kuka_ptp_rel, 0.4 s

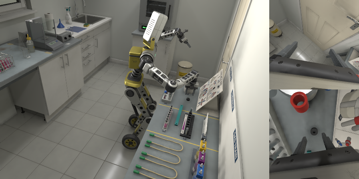R joints 69 35 -72 91 -107 96 -35, 478 -158 852, 0 0 -100, 100 -3 0, 52. L joints -12 84 41 118 -113 85 42, 432 475 1094, 66 26 -71, 37 -93 0, 110. Torso joints 370. Base. Camera 210 -1793 1886, -12 83 -55, 98 19 6

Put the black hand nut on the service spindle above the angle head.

R: PTP_REL {A1 -1.11, A2 -0.07, A3 -0.51, A4 -0.47, A5 -0.93, A6 -1.28, A7 -0.31}
L: PTP_REL {A1 0.00, A2 0.09, A3 0.00, A4 -0.04, A5 0.06, A6 -0.01, A7 0.03}
